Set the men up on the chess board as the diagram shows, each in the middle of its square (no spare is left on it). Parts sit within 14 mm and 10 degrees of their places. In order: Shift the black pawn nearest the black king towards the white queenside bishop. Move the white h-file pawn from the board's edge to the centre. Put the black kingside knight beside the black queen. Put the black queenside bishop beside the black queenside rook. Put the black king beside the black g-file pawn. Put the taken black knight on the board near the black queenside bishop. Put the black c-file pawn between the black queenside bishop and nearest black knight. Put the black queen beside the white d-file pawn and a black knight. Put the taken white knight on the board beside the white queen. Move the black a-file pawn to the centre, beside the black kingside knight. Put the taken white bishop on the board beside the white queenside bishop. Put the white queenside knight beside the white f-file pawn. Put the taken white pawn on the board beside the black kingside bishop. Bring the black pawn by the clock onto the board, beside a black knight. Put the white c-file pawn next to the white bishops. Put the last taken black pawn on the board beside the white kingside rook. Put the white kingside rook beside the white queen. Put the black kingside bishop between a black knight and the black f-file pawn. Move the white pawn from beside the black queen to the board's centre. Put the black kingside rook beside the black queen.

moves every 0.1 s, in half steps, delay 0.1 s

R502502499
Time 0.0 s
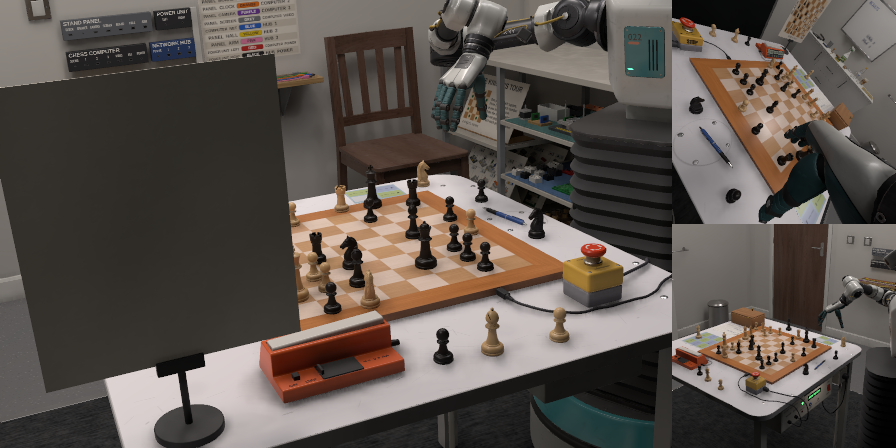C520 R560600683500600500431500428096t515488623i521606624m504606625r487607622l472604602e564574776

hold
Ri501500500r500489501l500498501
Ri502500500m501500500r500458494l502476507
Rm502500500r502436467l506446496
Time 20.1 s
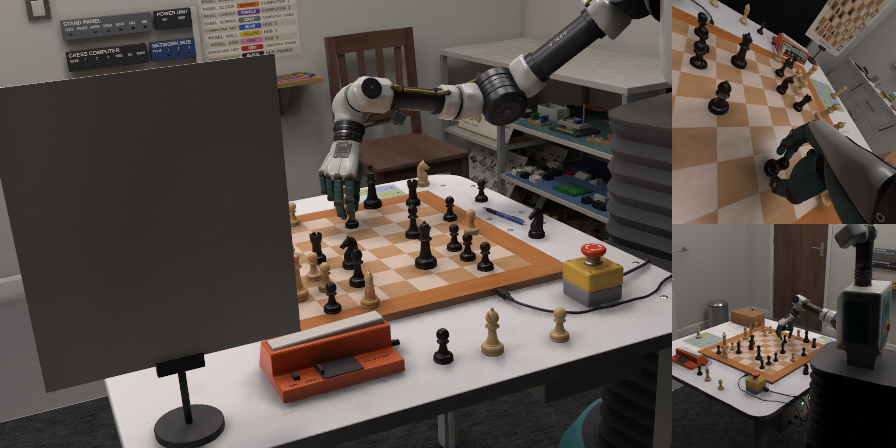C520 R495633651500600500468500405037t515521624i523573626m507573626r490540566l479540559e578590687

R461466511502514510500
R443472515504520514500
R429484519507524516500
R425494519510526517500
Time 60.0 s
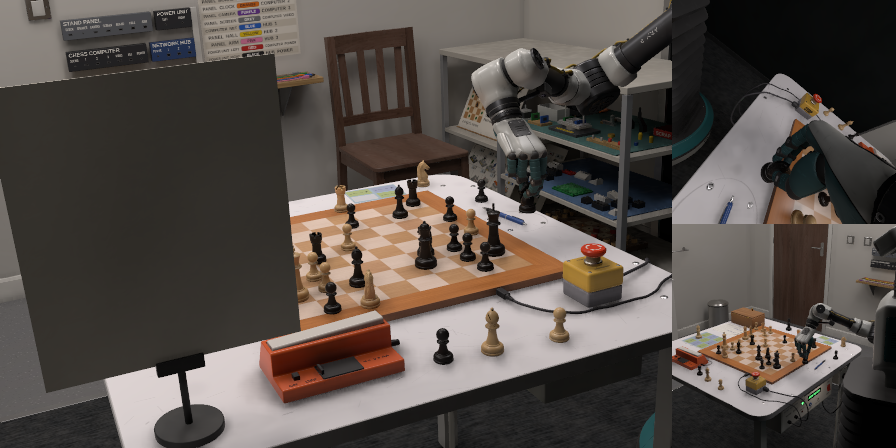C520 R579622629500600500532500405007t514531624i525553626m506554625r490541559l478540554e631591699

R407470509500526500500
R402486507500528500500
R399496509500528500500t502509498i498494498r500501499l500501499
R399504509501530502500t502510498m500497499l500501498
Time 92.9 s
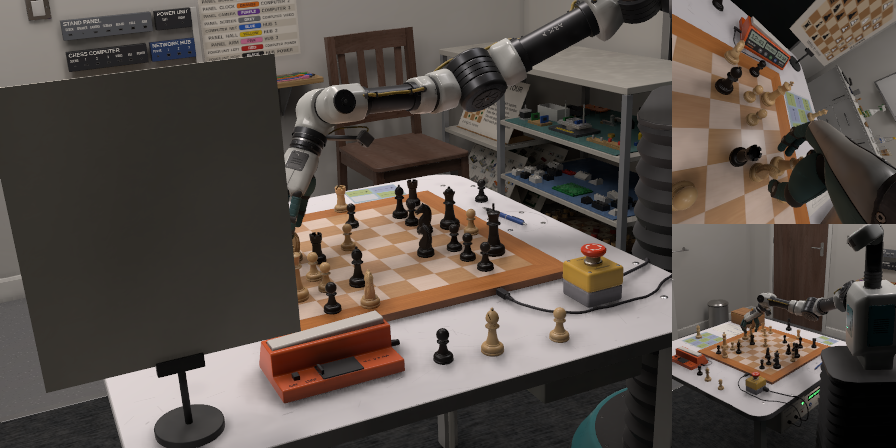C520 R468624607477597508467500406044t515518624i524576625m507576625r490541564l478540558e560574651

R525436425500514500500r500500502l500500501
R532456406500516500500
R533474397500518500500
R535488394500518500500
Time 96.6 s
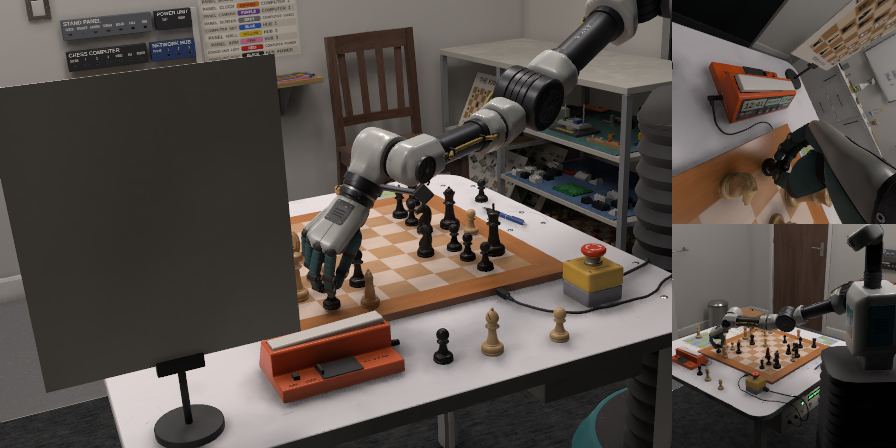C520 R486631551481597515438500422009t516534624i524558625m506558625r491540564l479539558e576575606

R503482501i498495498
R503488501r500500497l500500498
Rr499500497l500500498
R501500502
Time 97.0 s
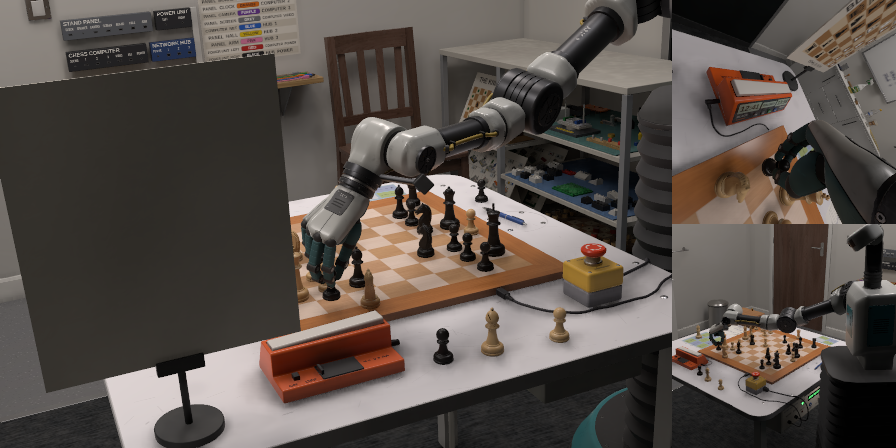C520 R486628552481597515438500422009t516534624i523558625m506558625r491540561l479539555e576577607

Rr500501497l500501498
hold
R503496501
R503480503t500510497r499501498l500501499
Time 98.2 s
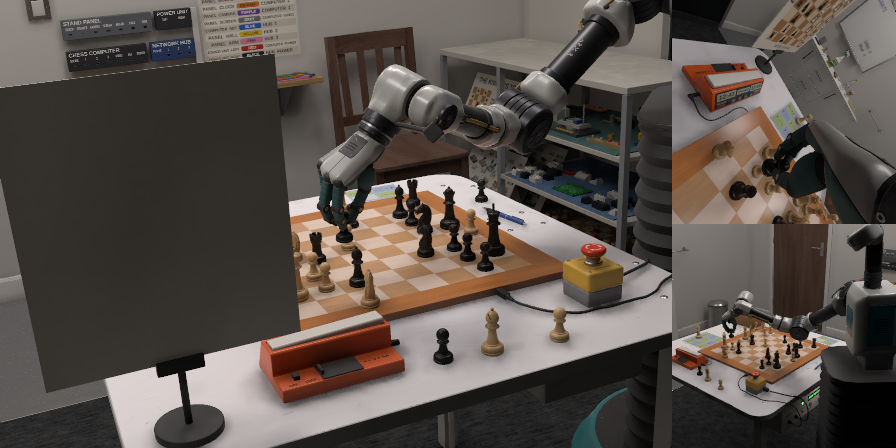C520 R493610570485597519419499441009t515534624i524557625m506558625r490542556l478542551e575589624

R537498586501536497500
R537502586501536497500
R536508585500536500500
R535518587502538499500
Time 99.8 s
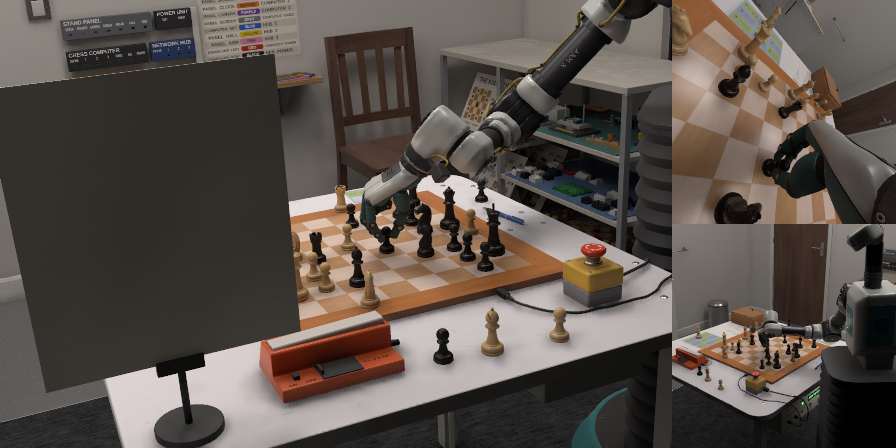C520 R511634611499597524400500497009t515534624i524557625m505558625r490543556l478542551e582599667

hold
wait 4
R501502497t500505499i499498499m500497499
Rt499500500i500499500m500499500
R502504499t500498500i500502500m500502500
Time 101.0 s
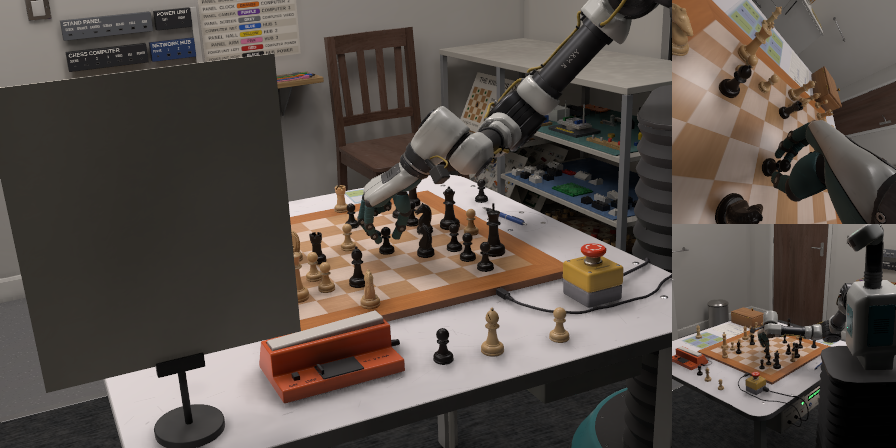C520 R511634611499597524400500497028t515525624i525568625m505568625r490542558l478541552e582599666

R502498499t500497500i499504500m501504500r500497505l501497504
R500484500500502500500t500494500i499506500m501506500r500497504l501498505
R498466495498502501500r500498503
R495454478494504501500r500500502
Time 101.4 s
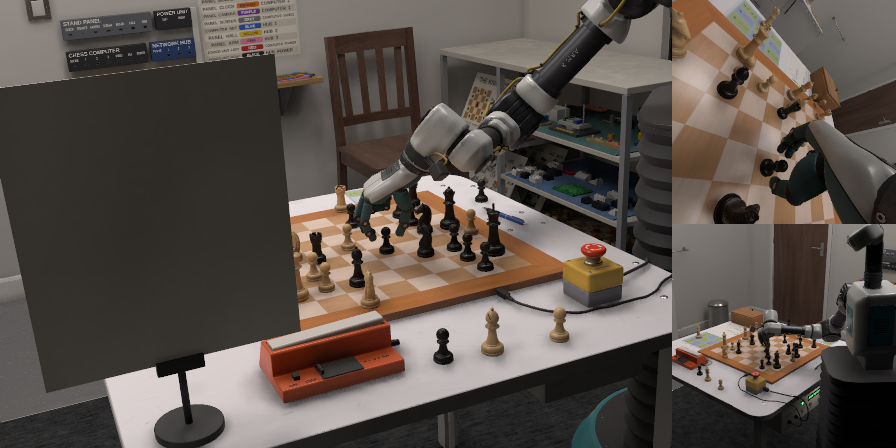C520 R511631611499597523400500498041t515519624i523575625m506576625r490540563l479539558e580598666

R493452459489508500500r500500502l500500502
R493468431484510499500t500499500
R496486409483510497500r500500502
R507498398484508499500
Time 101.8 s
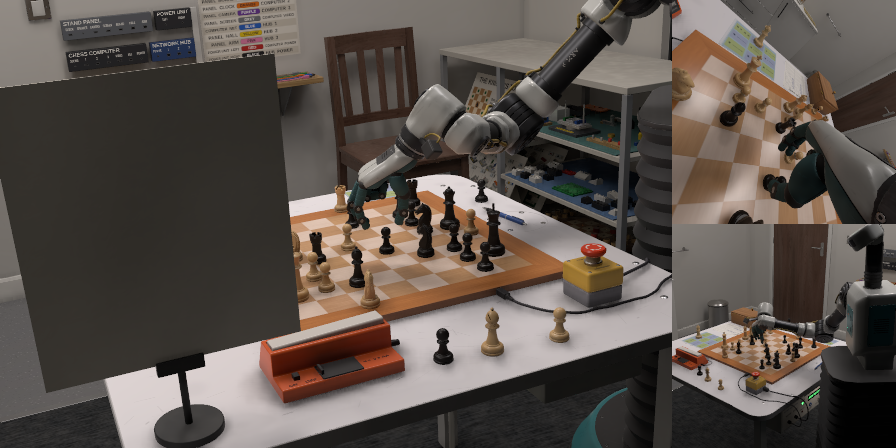C520 R509624600501599515400501504044t515517624i523576625m507577625r490540565l478539559e579598657

R515500397487504499500
R522500398490500498500
R525496401492498497500
R531494403492496497500
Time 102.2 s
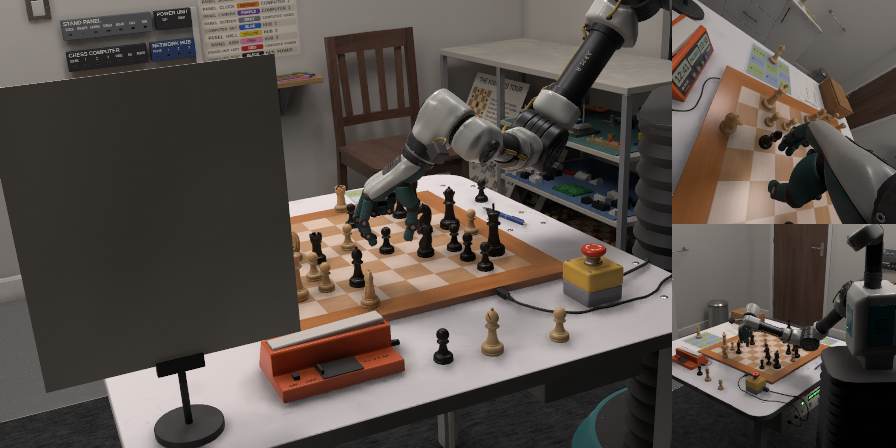C520 R512623577504600506400503506045t515517624i523576625m507577625r490540566l478539560e585601632

R534490406493494499500
R538486406496494500500
R541482407496492500500
R545480409496490502500
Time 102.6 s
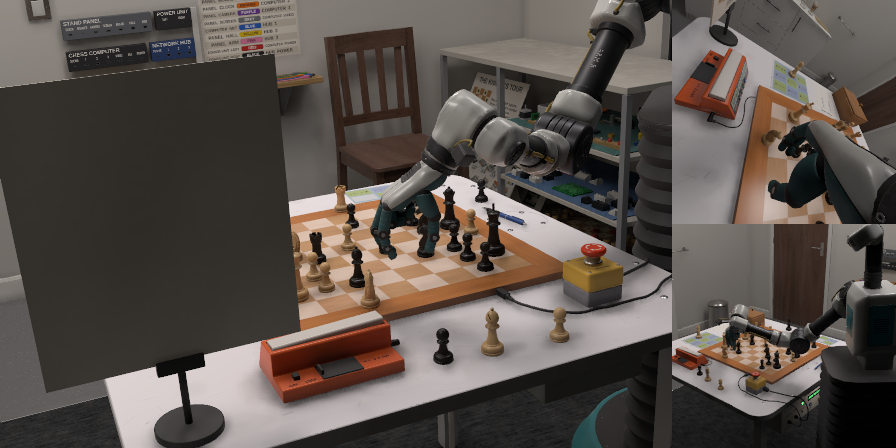C520 R520620553505600501400505501045t515517624i523576625m507577625r490540566l478539560e593597610

R547480410498488501500
R552478411498488501500
R553478412497488503500
R557480413498486505500
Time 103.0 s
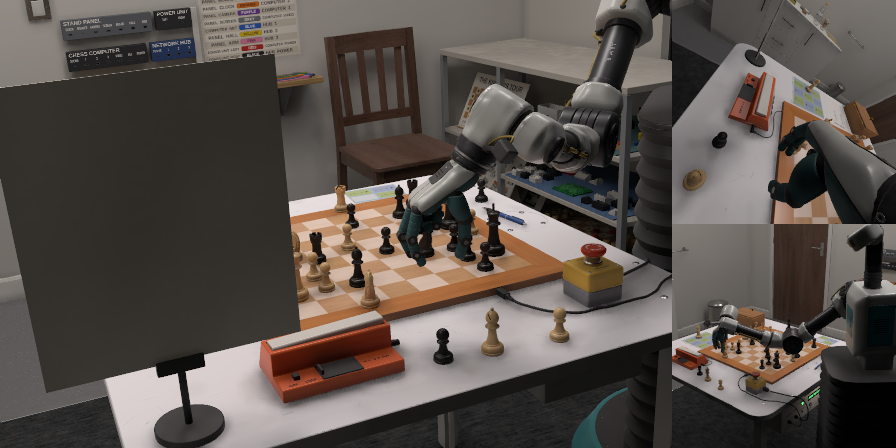C520 R529616536504600501400504493045t515517624i523576625m507577625r490540566l478539560e599592599

R559488416498486505500
R556512426498486505500
R550538440500488504500
R533546465499492503500
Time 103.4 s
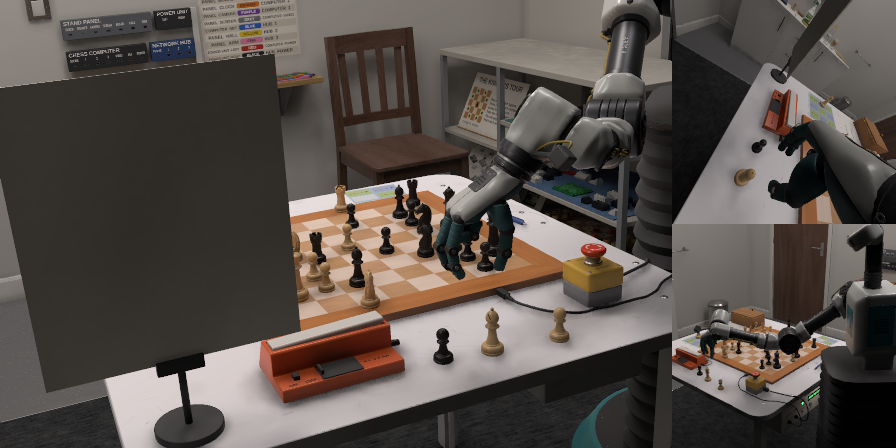C520 R541618518500600501402500482045t515517624i523576625m507577625r490540566l478539560e609586587

R515542489
R504532500
R503520501
R503508501
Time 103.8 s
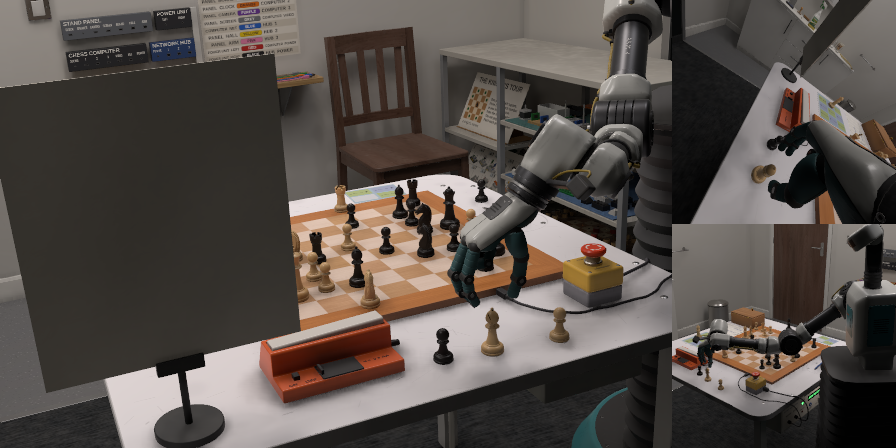C520 R543624516500600500402500481045t515517624i523576625m507577625r490540566l478539560e611587588

hold
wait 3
R502500504
hold
hold
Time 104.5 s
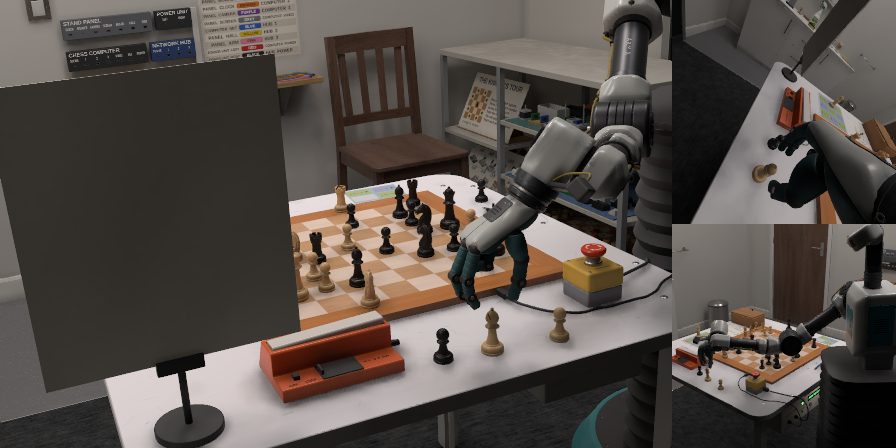C520 R543625516500600500402500481045t515517624i523576625m507577625r490540566l478539560e611588588

hold
R503518501t500505500i500496500m500495500
R502536504
R502542504i500495500m500495500
R501536502t500504500i500496500m500495500
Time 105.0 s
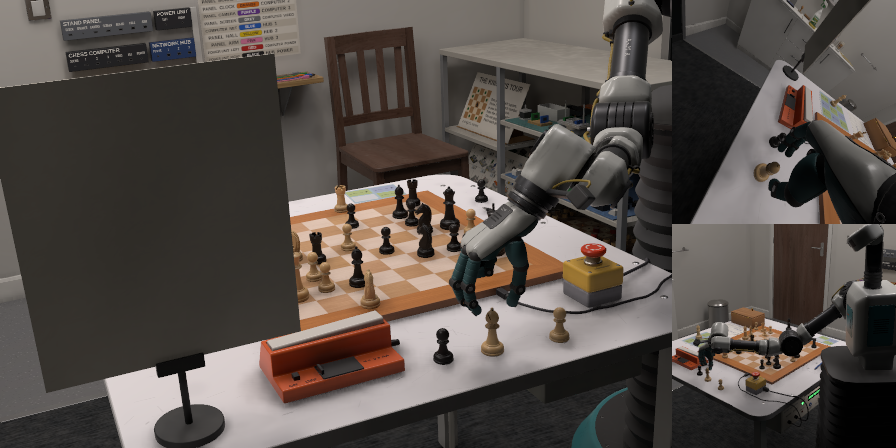C520 R543629517500600500402500481038t515520624i523574625m507574625r490540566l478539560e611589589

R503524501i500496500m500495500
R503512501t500503500i500496500m500495500
R502506499t500503500i500496500m500495500
R502504499t500503500i500496500m500495500
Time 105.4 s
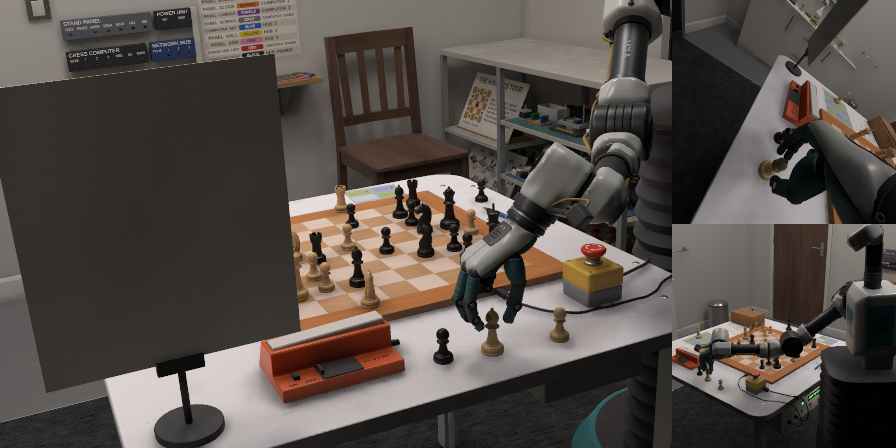C520 R543634517500600500402500481029t515524624i523568625m506567625r490540566l478539560e611589589

Rt500504500i500496500m500495500
R503502501t500504500i500496500m500495500
Rt500504500i500496500m500495500
Rt500504500i500496500m500495500
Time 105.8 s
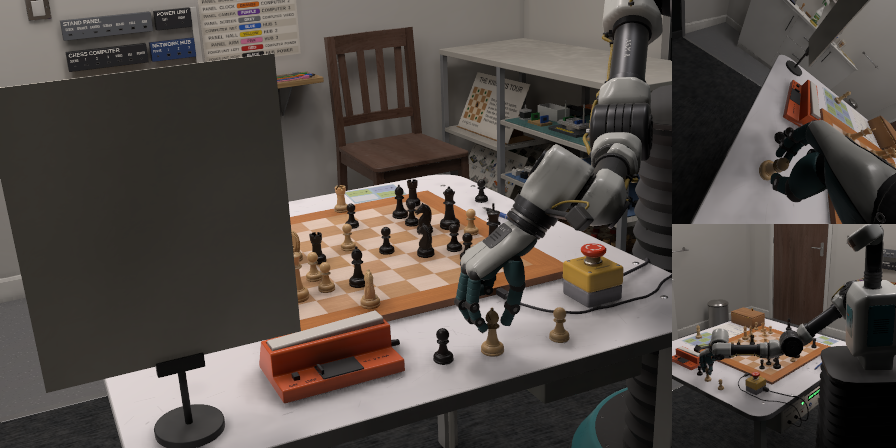C520 R543635517500600500402500481020t515528624i523564625m506562625r490540566l478539560e611589589

Rt500504500i500496500m500496500
Rt500502500i500495500m500499500
R503498501i500499500m500499500
R503494501t500506498i500498499m500497498r500501499l500500499
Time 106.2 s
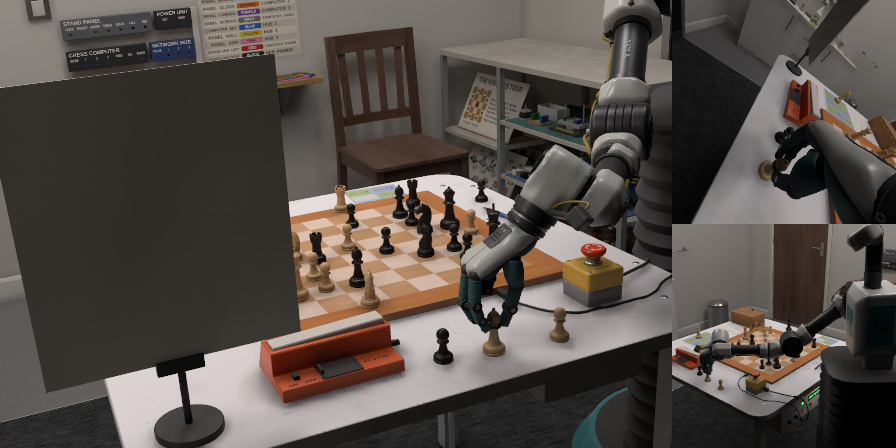C520 R543635517500600500402500481014t515530625i524560626m507558626r490540566l478539560e611589589

R503486501t500508498m500496498r500500497l501500497
R503478501i500497499m500496498
R502478499r500500497
R502482499i499496499m499496499r500500497l500500498
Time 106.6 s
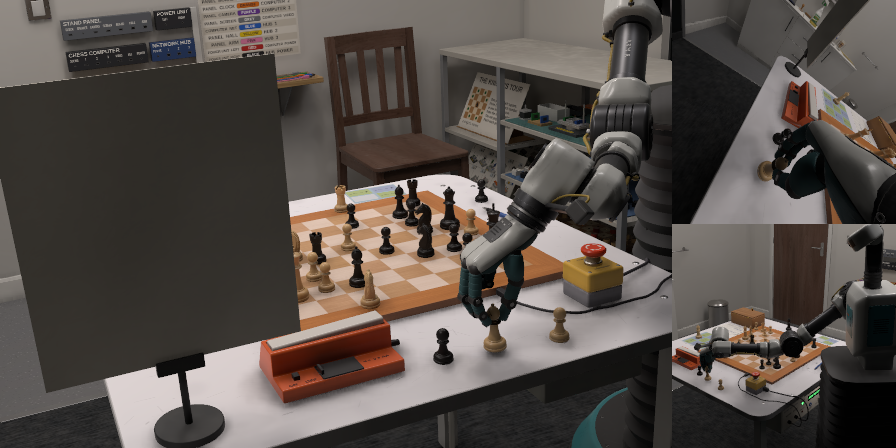C520 R543632517500600500402500481010t515533624i524560625m507557625r490540564l479539557e611589589

R501488502t501507498m499495498r500500497l500500498
Ri499496499r500500497l501501498
Rt501508498i499495499r500500497l501501498
Rl500501498
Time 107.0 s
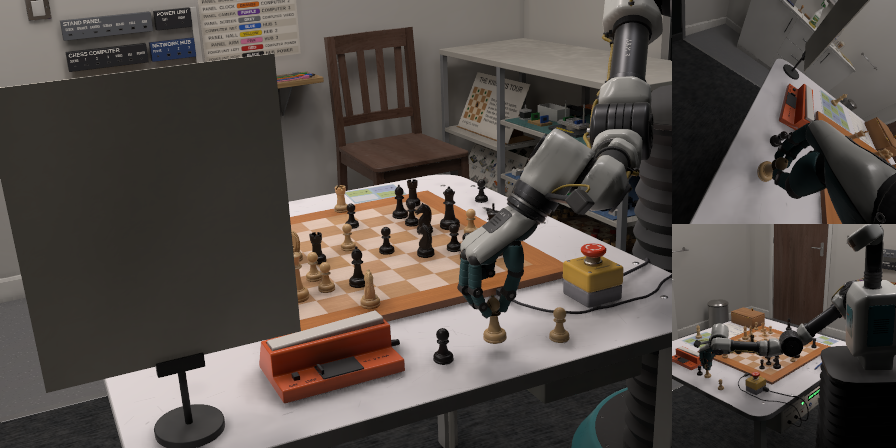C520 R543629517500600500402500481009t515534624i523559625m506556625r490540561l479539555e611589589

R503498501t501509498i499495498m500495498r500501497l500500498
R501480502l500500498
R500460504l500501498
R491438513500502500500r499501499
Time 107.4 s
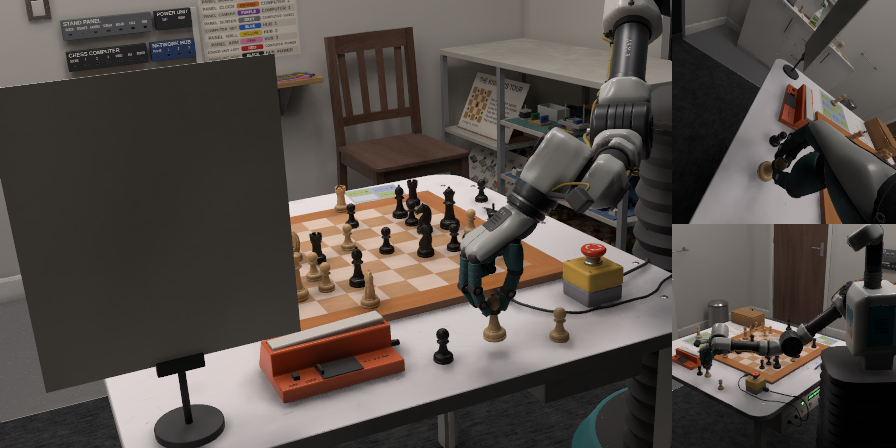C520 R543626517500600500402500481009t515534624i523559625m506556625r491541557l479540552e611589589

R481428526500504500500
R466430546500506500500
R455442565502508499500i499494498r500502499
R444458576502510499500t501510497
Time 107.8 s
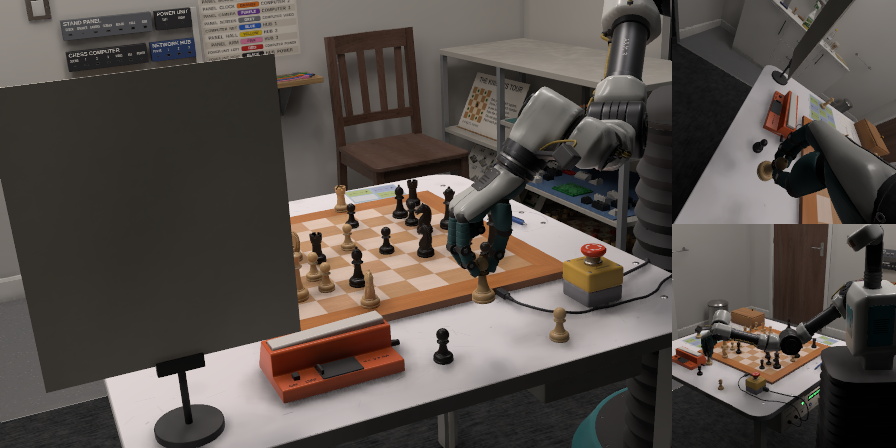C520 R538613522499600500401499483008t516534624i523559625m506556625r490541557l478541551e608588590

R440474580500512500500m500494497
R439488583501512502500t501511496i499493498l500501500
R439496583501512502500
R439498583500512500500m499494497
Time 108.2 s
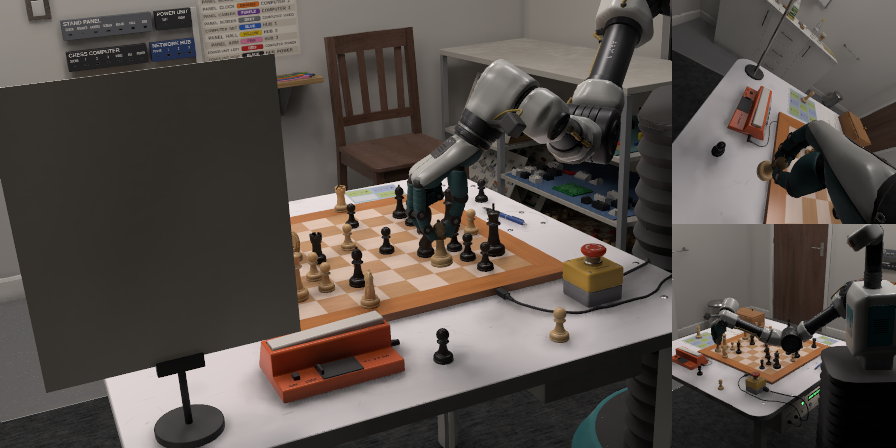C520 R524607542499600500400499492008t516534624i524559625m507555625r490543556l478542551e595592601

R439500583500512500500
R438500585503512501500
R440500585501512502500
R439498583501512502500
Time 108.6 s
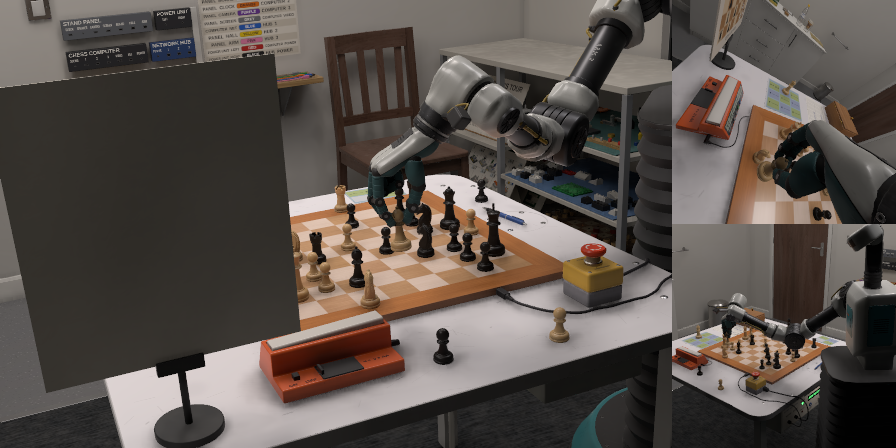C520 R512607558499600501400499500008t515534624i524559625m506555625r490543556l478542551e587593611

R439500583500512500500
R439500583500512500500
R438500585501512502500
R439500583501512502500
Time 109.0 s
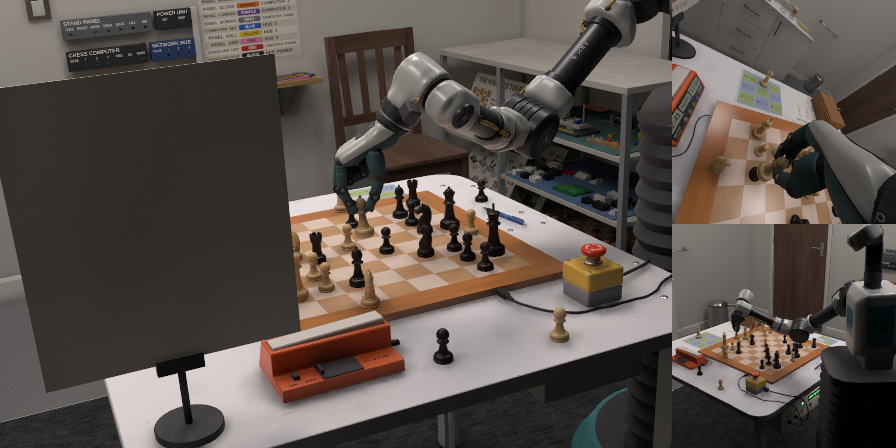C520 R498607576499600501400499509008t515534624i524559625m506555625r490543556l478542551e577591624

R438500585501512502500
R441500582501512502500
R440500585501512502500
R441500582500512500500
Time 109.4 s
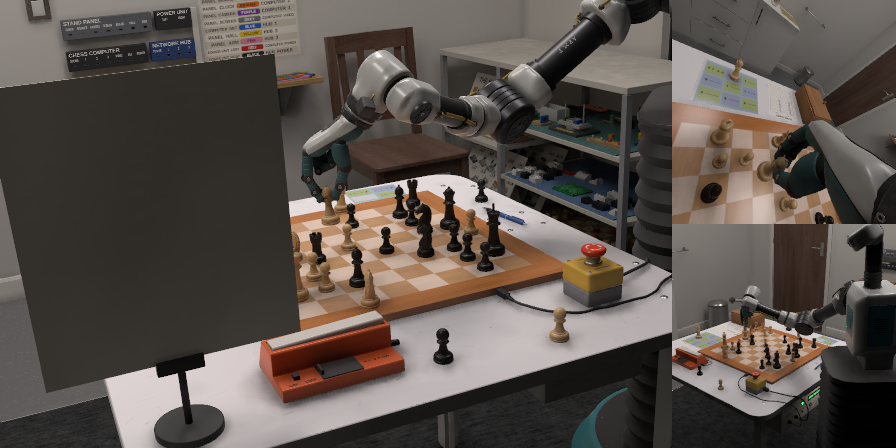C520 R484607594499600501402498518008t515534624i524559625m506555625r490543556l478542551e569586637

R439504583500512500500
R440512580501512502500
R443522578501510502500
R453544565501508502500
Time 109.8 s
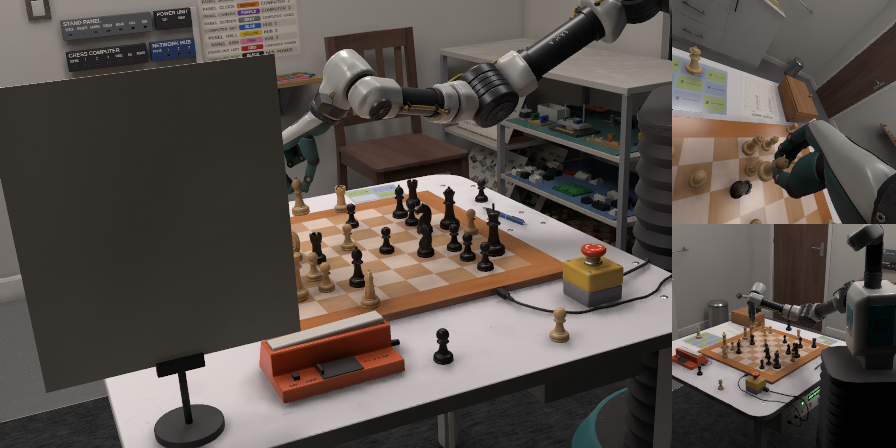C520 R469609614499600502404499528008t515534624i524559625m506555625r490543556l478542551e563578645

R462566552501508502500
R480578529
R496576506
R504560498
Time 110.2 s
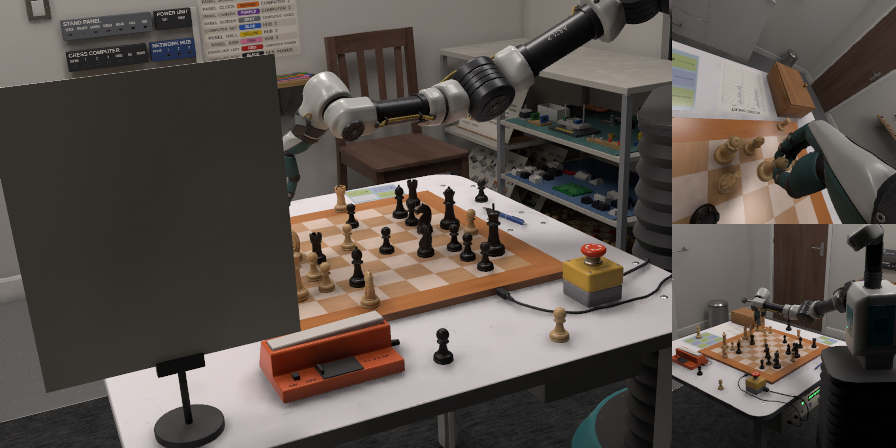C520 R462623624499600502405499532008t515534624i524559625m506555625r490543556l478542551e563578641

R504538498t500510497
R504522498
R504514498
R502508499
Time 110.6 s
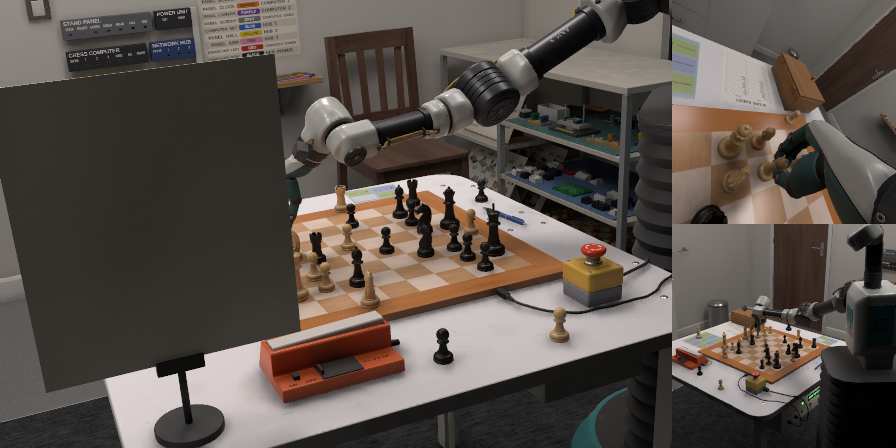C520 R462630623499600502405498532008t515534624i524558625m506555625r490543556l478542551e564579639

hold
hold
Rt501508498i499495498m500496498
R504506500t500503499i500498499m500499499
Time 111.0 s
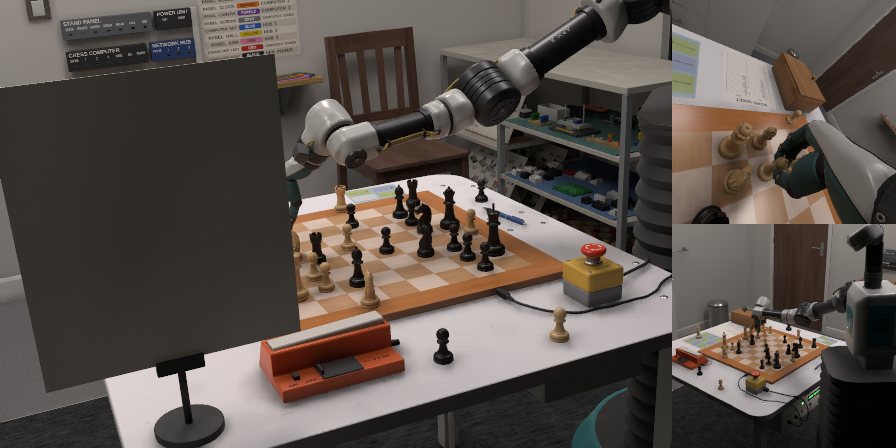C520 R462630623498600502405498532008t515534624i524558625m506555625r490543556l478542551e564578638

Rt500499500i500501500m500501500
Rt500497500i500504500m500504500
R502506499t500495500i500506500m500506500
Rt501489500i500513500m500516500r500498503l501498503
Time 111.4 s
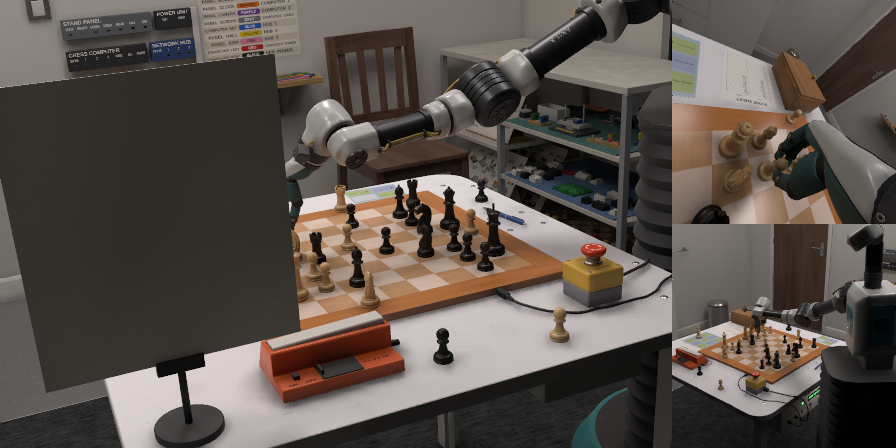C520 R462631624498600502405498532015t514530624i524561625m506558624r490543556l478542551e564579638

Rt501488500i500511500m500513500r500497504l500499503
Rt501494501i500506501m500509501r500499505l500499504
Rt500500501r500499503l500499502
Rt500503500l501497504
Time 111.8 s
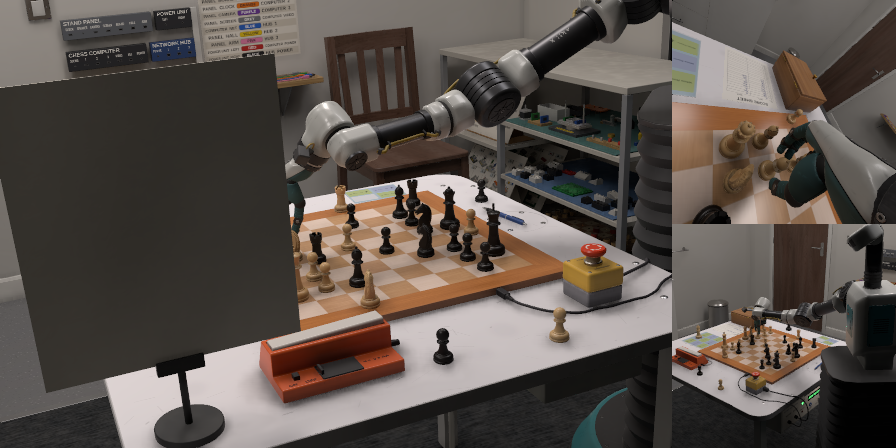C520 R462631623498600502405498532035t515521625i524571626m506571625r490541561l478541555e564579638

R504498498i500499500r500500502l501499504
Rr500500502
Rr500500502l500500502
Rr500500502l500500501
Rr500500502
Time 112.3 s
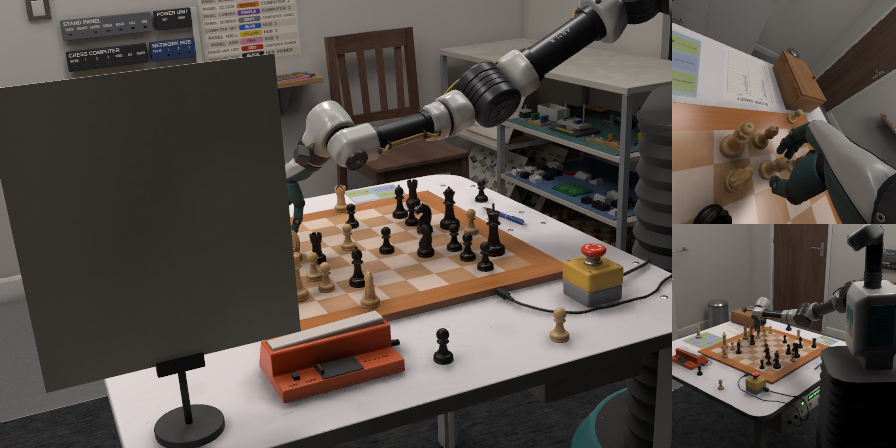C520 R462631623498600502405498532032t515523624i524570626m506571625r490540563l479539559e564579638

R503490501t500496500i500504500m500503500r500500502
R503474501
R505456498i500503500
R509442487500498500500t500499500
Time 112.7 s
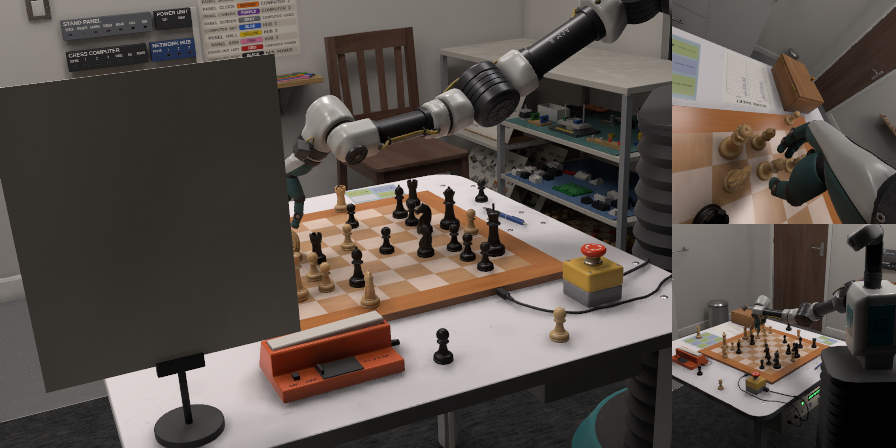C520 R462627623498600502405498532038t515520624i524574626m506573625r490540566l478539559e564579640

R522446466500492500500
R540468433500484500500
R554490412499480498500
R557498404499480498500
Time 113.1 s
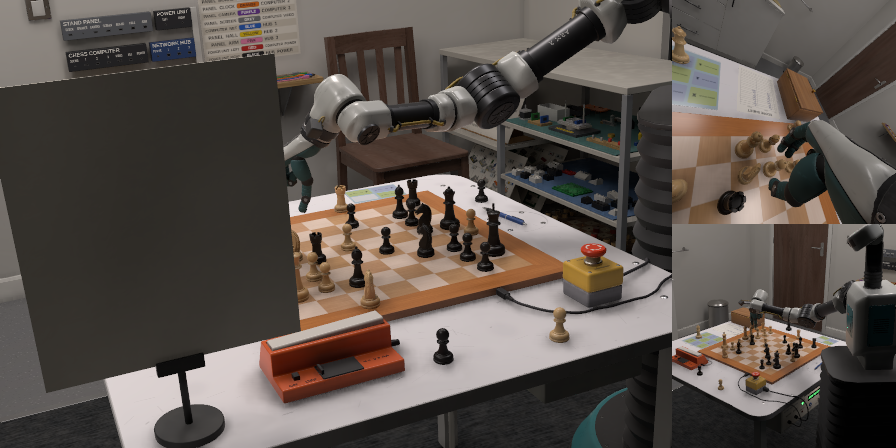C520 R468618613498600502403498524039t515520624i524574626m506574625r490540566l479539559e565581643

R556498406497480499500
R556498405497478499500
R556500405499478498500
R556500406499480498500
